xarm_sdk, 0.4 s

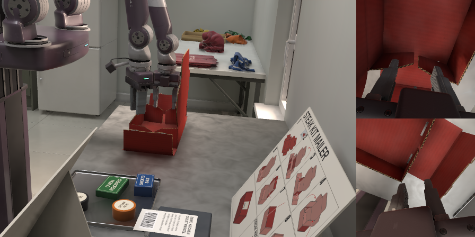R 380 -146 135, -1 3 -100, 60 -80 -3, 30. L 435 97 80, 1 0 -100, -100 2 -1, 58. Base. Camera 611 -1359 526, -8 94 -32, 99 11 6
right.set_servo_cartesian([380.5, -146.2, 134.8, -178.3, -0.3, 36.6])
right.set_gripper_position(275)
left.set_servo_cartesian([434.9, 97.2, 80.3, -179.6, 0.3, -91.1])
left.set_gripper_position(524)
base.move(0.0, 0.0, 0.0)

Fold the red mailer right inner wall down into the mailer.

right.set_servo_cartesian([385.1, -249.7, 133.2, -179.9, -0.1, 0.0])
left.set_servo_cartesian([435.1, 97.3, 67.9, -180.3, 0.1, -91.1])
left.set_gripper_position(541)
base.move(0.1, 0.1, 0.0)
